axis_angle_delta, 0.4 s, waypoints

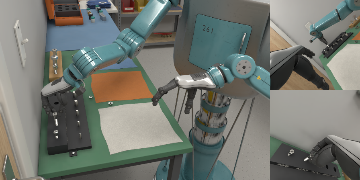R 613 -308 904, 4 -5 -100, 58 -81 6, 6, tips 15 35 124, 22 59 126, 4 52 125. L 407 10 982, 32 -27 -91, -69 59 -42, 96, tips 15 12 123, 21 -106 124, 4 -106 125. Base. Camera 971 323 1430, -66 -54 -53, -65 76 4

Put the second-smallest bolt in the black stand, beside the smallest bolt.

right position: 0.0 0.0 -0.9; gripper: 0.0; thumb: 0.4 1.7 -0.6; index: -0.2 -1.8 -0.8; middle: 0.0 0.0 0.0
left position: 0.0 0.0 0.0
base: 0.0 0.0 0.0
